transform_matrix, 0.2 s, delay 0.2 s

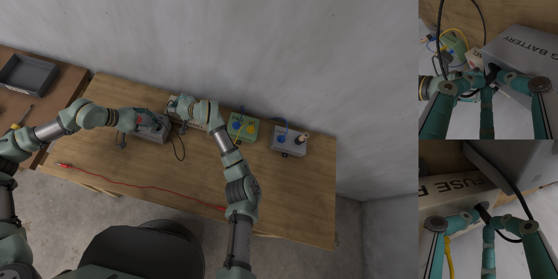R 683 93 88, 36 61 -71, 26 66 70, 13, tips 0 -23 146, 6 7 143, -9 6 143. L 564 140 125, 39 -67 -64, -33 54 -77, 15, tips 0 23 147, 8 -8 145, -9 -8 145. Base. Camera 232 -69 898, 39 -1 -92, 24 -96 11
right matrix: -0.896 0.259 0.360 0.683 0.436 0.661 0.610 0.093 -0.079 0.704 -0.706 0.088; gripper: 0.013; thumb: 0.000 -0.023 0.146; index: 0.006 0.007 0.143; middle: -0.009 0.006 0.143
left matrix: -0.862 -0.329 0.385 0.564 -0.506 0.545 -0.668 0.140 0.010 -0.771 -0.636 0.125; gripper: 0.015; thumb: 0.000 0.023 0.147; index: 0.008 -0.008 0.145; middle: -0.009 -0.008 0.145
base: 0.000 0.000 0.000

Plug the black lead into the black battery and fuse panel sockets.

right matrix: -0.897 0.270 0.350 0.686 0.436 0.669 0.602 0.097 -0.071 0.692 -0.718 0.091; gripper: 0.006; index: -0.006 0.002 0.135; middle: 0.003 0.002 0.136
left matrix: -0.863 -0.342 0.373 0.567 -0.505 0.554 -0.662 0.137 0.020 -0.759 -0.650 0.128; gripper: 0.000; index: -0.005 0.000 0.137; middle: 0.006 0.000 0.137
